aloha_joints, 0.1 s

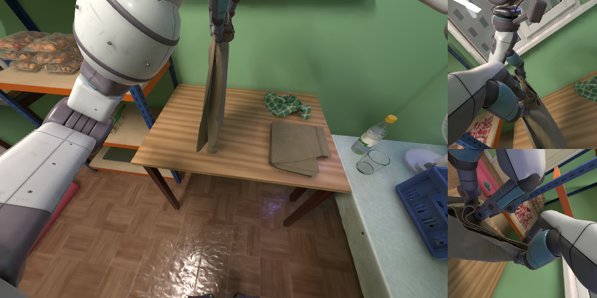R joints 129 30 -83 79 101 -60 -44, 878 -1 1252, 45 -3 -89, 8 100 0, 0, tips 25 44 155, 30 65 155, 11 61 155. L joints 96 21 -42 117 27 -107 48, 744 13 1245, 35 -2 -94, -93 8 -35, 0, tips 22 -44 154, 31 -64 155, 5 -59 153. Torso joints 441. Base. Head 0 52. Camera 211 0 1389, 62 0 -78, 0 -100 0
[1.677, 0.369, -0.726, 2.044, 0.480, -1.872, 0.830, 0.00, 0.022, -0.044, 0.154, 0.031, -0.064, 0.155, 0.005, -0.059, 0.153, 2.258, 0.522, -1.442, 1.386, 1.760, -1.056, -0.762, 0.00, 0.025, 0.044, 0.155, 0.030, 0.065, 0.155, 0.011, 0.061, 0.155, 0.441, 0.000, 0.000, 0.000, 0.001, 0.902]

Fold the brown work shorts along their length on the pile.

[1.734, 0.348, -0.728, 2.030, 0.496, -1.889, 0.832, 0.00, 0.026, -0.081, 0.136, 0.028, -0.037, 0.142, 0.007, -0.050, 0.148, 2.307, 0.533, -1.452, 1.376, 1.794, -1.074, -0.772, 0.00, 0.026, 0.085, 0.137, 0.029, 0.039, 0.143, 0.007, 0.049, 0.148, 0.437, 0.000, 0.000, 0.000, 0.000, 0.901]
